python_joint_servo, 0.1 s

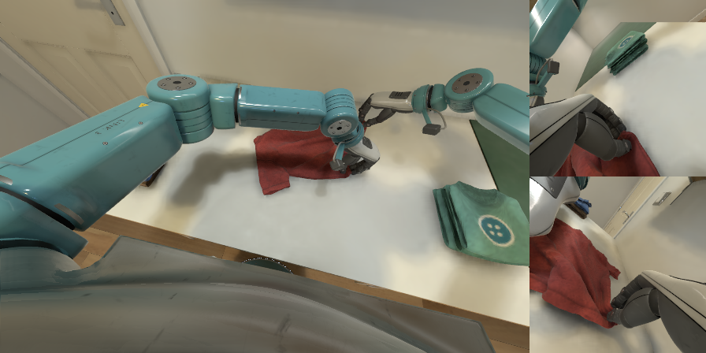R joints 88 44 -85 69 121 -45 -56, 644 -203 40, 10 18 -98, 46 87 21, 0, tips 15 40 125, 21 50 125, 4 48 126. L joints 88 -2 -91 78 72 -49 6, 477 -172 16, 0 0 -100, -24 97 0, 13, tips 15 -30 125, 21 -59 125, 4 -58 125. Torso joints 199. Base. Head 12 62. Camera 178 14 453, 46 10 -88, 21 -98 0
right.servo_j([1.535, 0.763, -1.482, 1.206, 2.106, -0.794, -0.972])
right.gripper.move(0.000)
right.move_thumb(0.015, 0.040, 0.125)
right.move_index(0.021, 0.050, 0.125)
right.move_middle(0.004, 0.048, 0.126)
left.servo_j([1.533, -0.034, -1.590, 1.354, 1.250, -0.861, 0.097])
left.gripper.move(0.013)
left.move_thumb(0.015, -0.030, 0.125)
left.move_index(0.021, -0.059, 0.125)
left.move_middle(0.004, -0.058, 0.125)
torso.move(0.199)
base.move(0.000, 0.000, 0.000)
head.move(0.210, 1.082)

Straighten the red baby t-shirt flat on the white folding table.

right.servo_j([1.535, 0.762, -1.481, 1.203, 2.108, -0.796, -0.975])
right.move_thumb(0.020, 0.076, 0.106)
right.move_index(0.019, 0.029, 0.114)
right.move_middle(0.006, 0.036, 0.119)
left.servo_j([1.528, -0.026, -1.590, 1.362, 1.244, -0.858, 0.098])
left.gripper.move(0.004)
left.move_thumb(0.015, -0.035, 0.125)
left.move_index(0.021, -0.054, 0.125)
left.move_middle(0.004, -0.053, 0.125)
